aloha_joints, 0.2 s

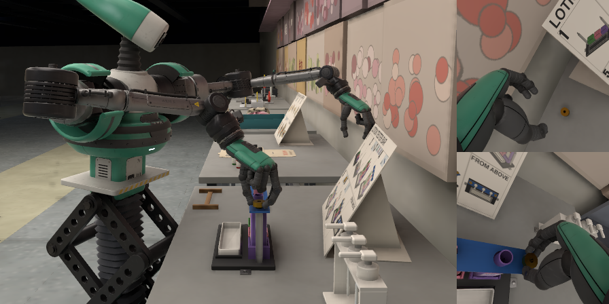R joints 114 63 -112 121 62 -63 66, 497 -202 1002, -1 0 -100, 100 0 -1, 20, tips 14 29 124, 23 63 125, 7 65 125, -10 42 56, -22 42 51. L joints 101 71 -90 76 95 -60 -8, 582 451 1064, 0 0 -100, -98 22 0, 52, tips 15 -13 124, 24 -80 125, 7 -81 125, -10 -40 66, -22 -39 60. Torso joints 284. Base. Camera 880 -1199 1297, -41 90 -17, 91 41 -1
[1.770, 1.241, -1.563, 1.331, 1.667, -1.054, -0.145, 0.55, 0.015, -0.013, 0.124, 0.024, -0.080, 0.125, 0.007, -0.081, 0.125, -0.010, -0.040, 0.066, -0.022, -0.039, 0.060, 1.983, 1.103, -1.953, 2.104, 1.075, -1.096, 1.149, 0.21, 0.014, 0.029, 0.124, 0.023, 0.063, 0.125, 0.007, 0.065, 0.125, -0.010, 0.042, 0.056, -0.022, 0.042, 0.051, 0.284, 0.000, 0.000, 0.000]

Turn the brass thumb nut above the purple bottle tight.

[1.767, 1.240, -1.565, 1.330, 1.667, -1.051, -0.145, 0.55, 0.015, -0.013, 0.124, 0.024, -0.080, 0.125, 0.007, -0.081, 0.125, -0.010, -0.040, 0.066, -0.022, -0.039, 0.060, 1.952, 0.926, -1.923, 2.055, 1.040, -1.450, 1.705, 0.05, 0.016, 0.040, 0.121, 0.023, 0.059, 0.123, 0.005, 0.057, 0.123, -0.011, 0.042, 0.056, -0.021, 0.041, 0.051, 0.285, 0.000, 0.000, 0.000]
